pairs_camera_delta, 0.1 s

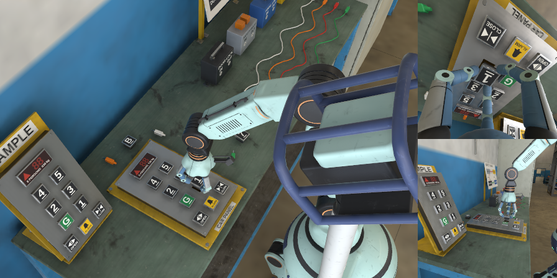R -32 126 1366, -3 58 82, -51 69 -51, 38, tips 0 -26 146, 24 13 146, -25 14 146. Base. Camera 1263, 2 -58 -81

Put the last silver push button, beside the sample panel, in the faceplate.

position x=+0 y=+7 z=+12 grip=-15 thumb thumb_x=+0 thumb_y=+7 thumb_z=-3 index index_x=-13 index_y=-6 index_z=-5 middle middle_x=+13 middle_y=-5 middle_z=-5 | base forward=+0 left=+0 turn_left=+0.0
